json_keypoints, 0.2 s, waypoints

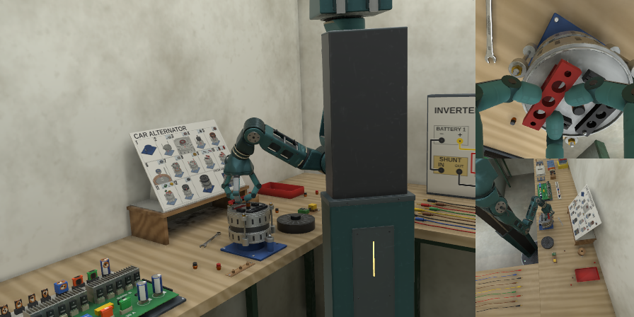R 83 341 150, 0 0 -100, -70 -72 0, 25, tips 0 -23 136, 17 10 136, -17 10 136. Base. Camera -1363 409 552, 98 -5 -18, -6 -100 -6
{"arm": {"points": [82.9, 340.7, 270.1, 98.7, 357.0, 150.1, 67.3, 324.8, 150.0], "thumb": [0.0, -23.2, 136.3], "index": [17.0, 9.8, 135.8], "middle": [-16.9, 9.8, 136.0]}, "base": [0.0, 0.0, 0.000]}

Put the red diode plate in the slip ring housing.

{"arm": {"points": [83.2, 341.6, 263.5, 93.6, 351.8, 143.4, 72.5, 330.1, 143.6], "thumb": [0.0, -19.4, 134.7], "index": [16.0, 6.8, 134.0], "middle": [-15.9, 6.8, 134.1]}}
